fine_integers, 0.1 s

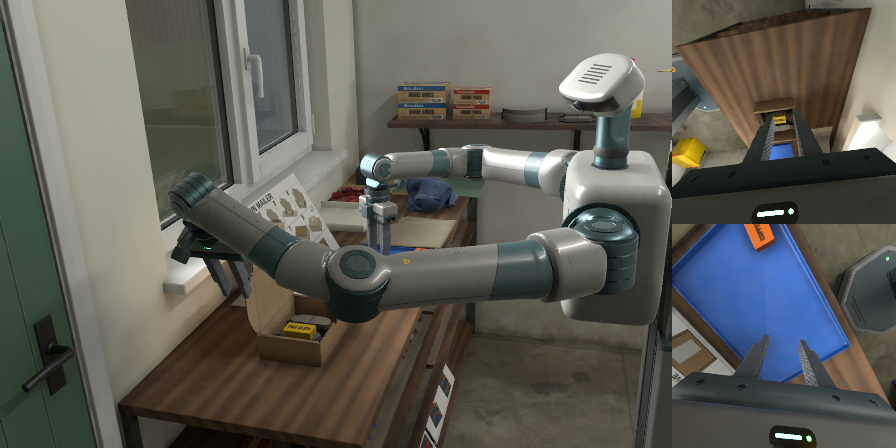R 617 -311 89, 1 1 -100, -73 69 0, 54. L 763 271 245, -1 -42 -91, 100 -2 0, 35. Base. Camera 167 1353 821, 31 -89 -34, -95 -31 -6
61704,-31086,8926,-12416,28733,61,5433,76332,27054,24530,20033,19590,-4494,3485,0,0,0

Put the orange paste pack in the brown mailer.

59217,-37737,8624,-15153,27501,6,5433,76344,27066,24527,20029,19586,-4496,3485,-2,-4,-3
